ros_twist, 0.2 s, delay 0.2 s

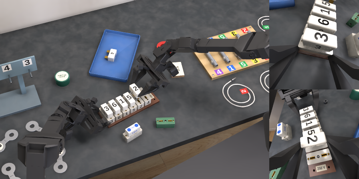R 483 -87 75, -2 67 -74, 100 1 -2, 49. L 473 57 19, 4 -69 -72, -100 -5 0, 65. Camera -353 466 1309, 53 -34 -78, -51 -86 3

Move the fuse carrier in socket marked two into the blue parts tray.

right_twist: {linear: {x: -0.004, y: 0.004, z: 0.003}, angular: {x: 0.00, y: -0.02, z: 0.00}}
right_gripper: {position: 0.039}
left_twist: {linear: {x: 0.000, y: 0.000, z: 0.000}, angular: {x: 0.00, y: 0.00, z: 0.00}}
left_gripper: {position: 0.059}
